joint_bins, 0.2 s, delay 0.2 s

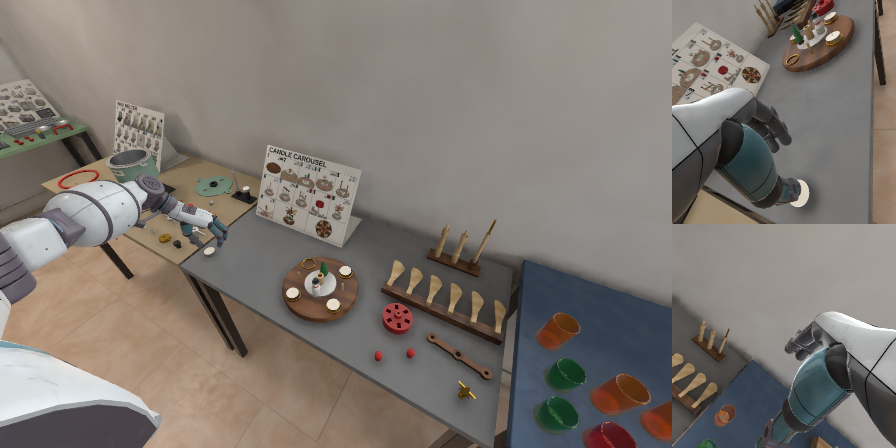R joints 1 113 15 120 91 -56 42, 560 -410 1332, 0 0 -100, 100 0 0, 119, tips 21 -14 152, 30 130 154, 6 130 155. L joints 50 64 -55 53 122 -68 -96, 613 661 861, 6 -2 -100, -44 90 -4, 49, tips 21 -23 153, 34 -93 154, 9 -93 155. Torso joints 568. Base. Head 18 42. Camera 107 26 1555, 71 23 -67, 31 -95 0

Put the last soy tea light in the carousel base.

128 128 128 128 128 128 128 255 128 128 128 128 128 128 128 128 128 128 127 128 125 127 128 127 106 128 128 128 128 128 128 128 128 128 128 128 128 128 128 128
